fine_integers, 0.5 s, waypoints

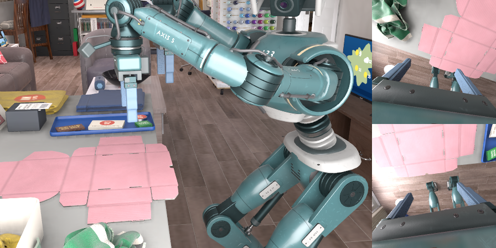R 414 49 259, 0 0 -100, 0 -100 0, 110. L 538 270 233, 0 -1 -100, 0 -100 1, 110. Base. Camera 622 1145 485, -22 -92 -32, -97 24 0
41401,4855,25869,-31413,16,-5,11000,53753,27034,23260,31345,-14,-14,11000,0,0,0

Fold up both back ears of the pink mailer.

41404,4863,25866,-31411,17,-6,11000,53757,27041,23250,31349,-14,-16,11000,1778,4440,332
